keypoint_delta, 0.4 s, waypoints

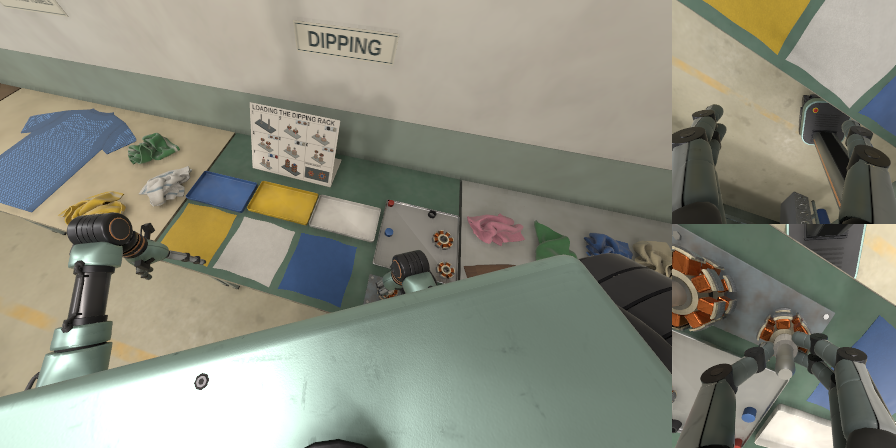R 185 774 178, 0 100 0, -97 0 -24, 17, tips 0 -18 146, 12 17 146, -12 16 147. L -478 642 209, 0 100 0, 97 0 23, 126, tips 0 75 145, 12 -74 147, -12 -74 147. Base. Camera 875, 0 88 48, 100 0 0

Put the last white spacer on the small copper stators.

R500500500507500501494500498t500496500i500504500m500504500 L500500500 B500500500
